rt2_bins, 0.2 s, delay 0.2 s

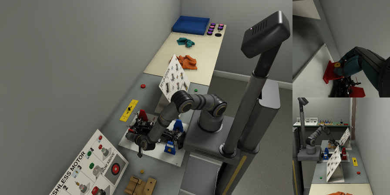R 502 219 49, 31 -48 -82, 93 -1 36, 9, tips 13 24 105, 13 55 105, 5 37 56. Base. Camera 74 822 1066, 32 -66 -68, -92 -39 -6

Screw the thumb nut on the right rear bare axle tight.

0 129 127 127 129 193 128 229 129 134 129 128 125 129 128 128 131 128 128 128
